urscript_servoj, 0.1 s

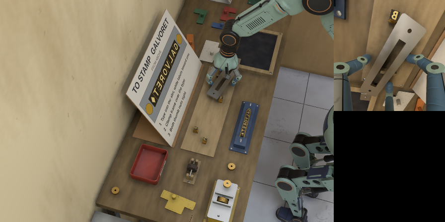R joints -8 26 104 -2 36 12, 475 76 30, 6 2 -100, 100 -4 6, 82, tips 0 -50 146, 42 24 147, -42 24 146. Torso joints 220. Base. Camera 90 1174 1422, 29 -50 -81, -88 -48 -2
servoj([-0.1467, 0.4588, 1.8191, -0.0285, 0.6297, 0.2080])
rq_move(108)
set_thumb([0.000, -0.050, 0.146])
set_index([0.042, 0.024, 0.147])
set_middle([-0.042, 0.024, 0.146])
set_torso([0.220])
set_base([0.000, 0.000, 0.0000])

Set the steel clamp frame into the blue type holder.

servoj([-0.1447, 0.4602, 1.8206, -0.0278, 0.6268, 0.2056])
